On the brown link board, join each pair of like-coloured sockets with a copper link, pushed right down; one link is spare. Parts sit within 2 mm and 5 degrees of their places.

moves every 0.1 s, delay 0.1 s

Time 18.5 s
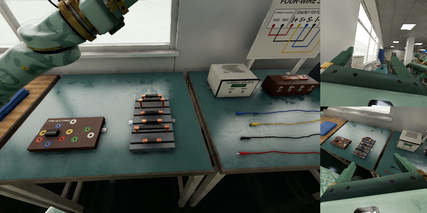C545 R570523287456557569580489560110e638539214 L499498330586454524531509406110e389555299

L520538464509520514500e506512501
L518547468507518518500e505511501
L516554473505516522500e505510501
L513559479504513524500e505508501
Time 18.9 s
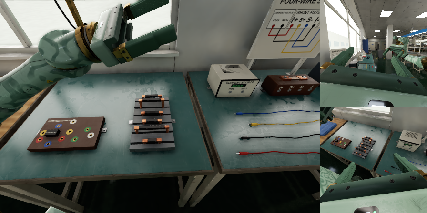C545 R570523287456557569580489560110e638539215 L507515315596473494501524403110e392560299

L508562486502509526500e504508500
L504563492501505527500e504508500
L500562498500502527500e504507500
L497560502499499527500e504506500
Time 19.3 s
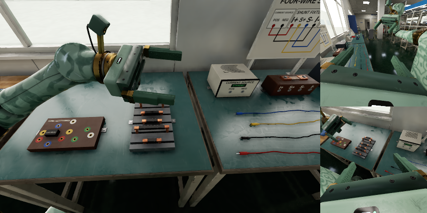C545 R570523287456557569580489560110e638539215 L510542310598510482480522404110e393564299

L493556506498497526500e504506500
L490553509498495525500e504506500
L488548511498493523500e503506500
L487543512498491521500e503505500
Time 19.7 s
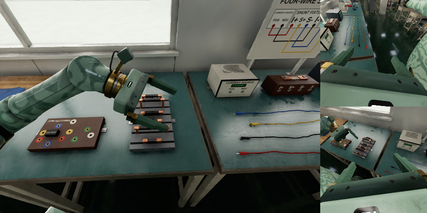C545 R570523287456557569580489560110e638539215 L507566313589544486479510403110e395568299

L486537512498490520500e503505500
L485532512499490518500e503504500
L485528511499490515500e502504499
L487523510499491513500e502504500
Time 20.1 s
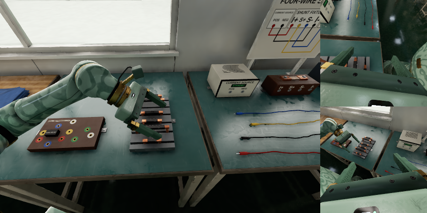C545 R570523287456557569580489560110e638539215 L501582318575566495492503400110e396570298

L488518509499492511500e503503500
L490514507499493509500e502502500
L492511505499494506500e501502500
L495508503500496504500e501501500
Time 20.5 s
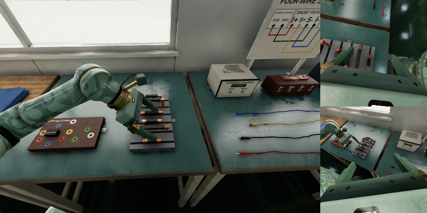C545 R570523287456557569580489560110e638539215 L496589322565576502503500400110e396571298

L497504502500498503500e501500500
hold
hold
hold
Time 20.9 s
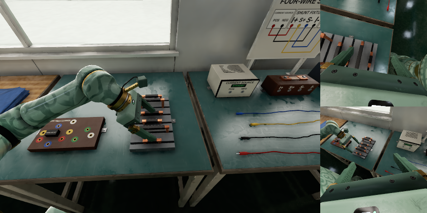C545 R570524287456557569579489560110e638539214 L495591322562578503506500400110e397571298

hold
L500511499500500500461
L500523499500500500460
L500534500500500500460
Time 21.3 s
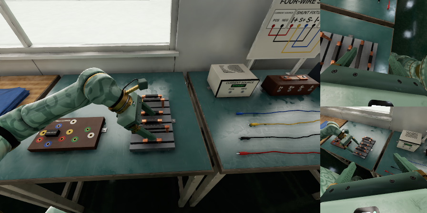C545 R570523287456557569580489560110e638539214 L495596322562579503506500400070e396573296

L500540501500499500462
L499540500
L499536500
L500526499
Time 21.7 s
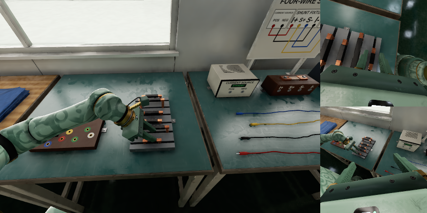C545 R570523287456557569580489560110e638539214 L495613322562579503506499400032e396579291

L500516500
L499507500
hold
hold
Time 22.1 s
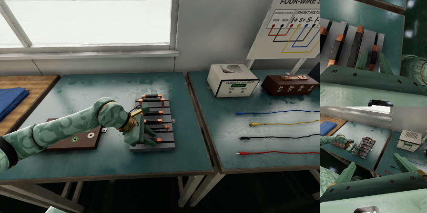C545 R570523287456557569579489560110e638539214 L495617322562579504506500400032e396581290

L500499500500500500468
hold
hold
L500500500
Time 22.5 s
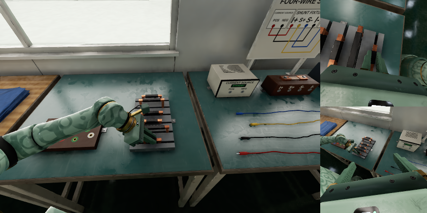C545 R570523287456557569580489560110e638539214 L495617322562579504506500400015e396581290

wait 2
L500489500
L498480500500499500500
L490479502500493500500
L479484504500487500500
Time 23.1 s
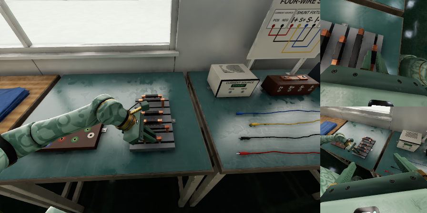C545 R570524287456557569580489560110e638539214 L493611323561579506511500401015e394578290

L465490505500485500500
L453494507500486500500
L448497508500485500500
L447498508500484500500
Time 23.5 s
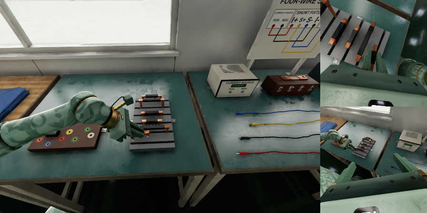C545 R570523287456557569579489560110e638539214 L478608325559579518530500404015e379567280

L446499508501484500500
L446499508501483500500
L447499508500483500500
L448498508500484500500
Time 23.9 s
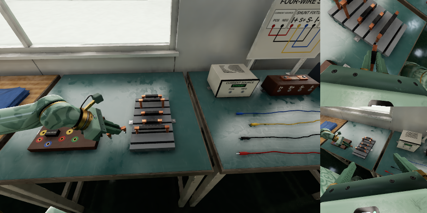C545 R570523287456557569579489560110e638539214 L454608328553578533553500415015e370534272

L447497509500484500500
L445497508501485500500
L446500507501485501500
L451503507500485501500
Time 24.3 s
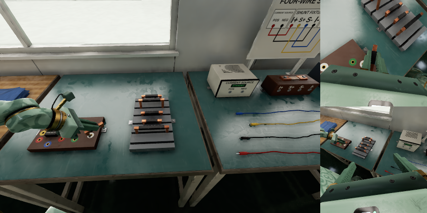C545 R570523287456557569579489560110e638539214 L429608332543578545572500431014e371514267

L464507505500486500500
L479509503500488500500
L491506502500493500500
hold
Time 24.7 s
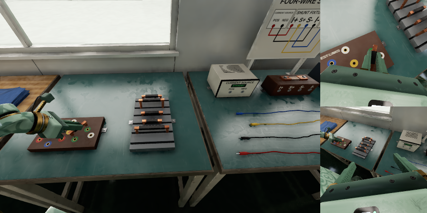C545 R570523287456557569579489560110e638539214 L418610333535578551582500443014e369518261

hold
hold
hold
hold
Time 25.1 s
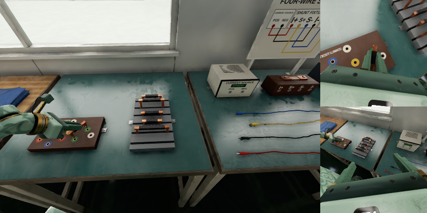C545 R570523287456557569579489560110e638539214 L418611333535578551583500444014e369518261

L501501499
L501502498
L501504498500499500500
L500506499
L500507500
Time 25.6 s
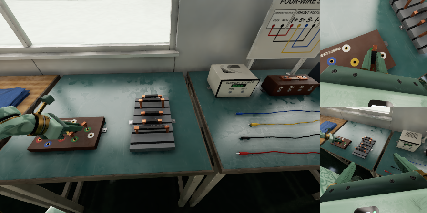C545 R570523287456557569579489560110e638539214 L418613333534578552583500444014e368521261

L500509500
L501511499
L501511500
L501506500
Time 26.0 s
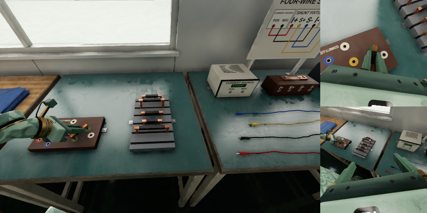C545 R570523287456557569579489560110e638539214 L418617333534579551583500444014e367525261

hold
L501501500
hold
L501501500500500500510
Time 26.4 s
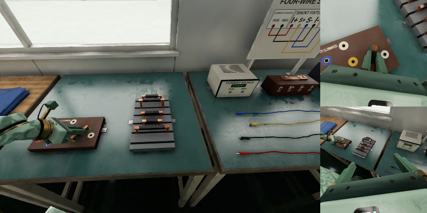C545 R570523287456557569579489560110e638539214 L418617333534579552583501444016e367525261

hold
hold
hold
hold
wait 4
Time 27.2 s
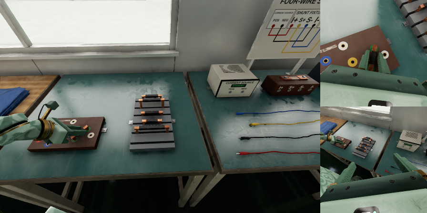C545 R570523287456557569580489560110e638539214 L418618333534579552583501444024e367525261

L499499500
hold
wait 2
L500490499500501500503
L502480500500503500510
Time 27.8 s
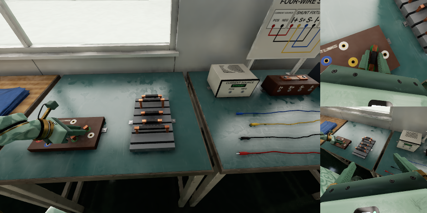C545 R570523287456557569579489560110e638539214 L418617333534579552583500444024e367524261

L513480503500508500500
L526485507500513499500
L540490513500515499500e507503525
L549494517500515499500
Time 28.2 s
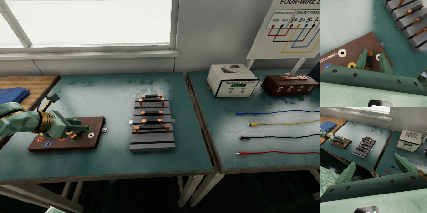C545 R570523287456557569580488559110e638539215 L425610335541578547575500434034e370519268

L552495518500515499500
L551495517500516499500
L550495517501516499500e513601511
L550495518501517499500e528583523
